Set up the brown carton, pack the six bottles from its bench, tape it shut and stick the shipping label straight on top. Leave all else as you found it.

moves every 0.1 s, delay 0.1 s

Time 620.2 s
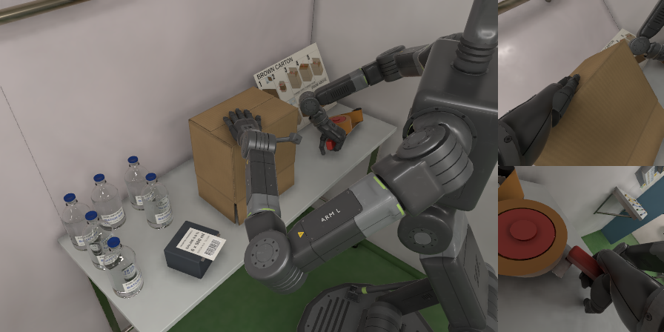C540 R576733553499600500595501469006t485512618i519533586m506534573r492530570l481530577e616648556 L497674485490590543520544412028t551395574i527356597m504346602r482355597l460377585e510654365

Lt499500500
Lt499499500m498507507r500503504
Rt499500499
Rt500503499 Lt498500501m498508507r500503504
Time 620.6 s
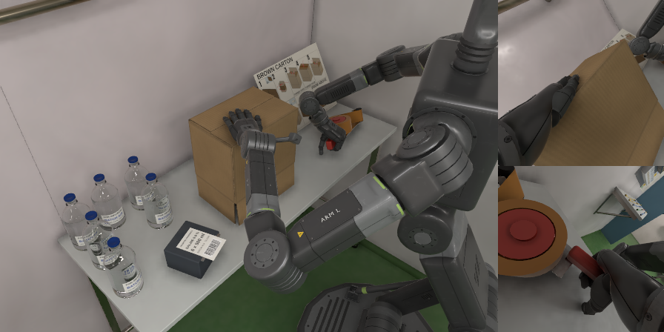C540 R576733553499600499595501469009t486509619i519533588m505533572r492530570l481530577e616648556 L497675485490590543520544412028t551394574i527356596m504346602r482355597l460377585e509654365

Rt501506499 Lt498500501r500503503
Rt500499499 Lm499509508r500503504
Rt501497500 Lm499510509
Rt501495501 Li501506506
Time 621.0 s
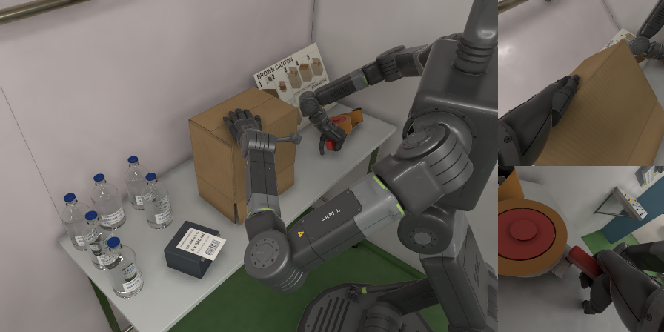C540 R576733553499600500595501469007t486511618i519533588m505533572r492530570l481530577e616648556 L497675485490590543520544412028t551394574i526356596m504347601r482355597l460377585e509654365

Lr501506506
R498498500 Lr501503503
Rt501501501 Lm499509509r501505505
Rt500502500 Li500506506r500502502
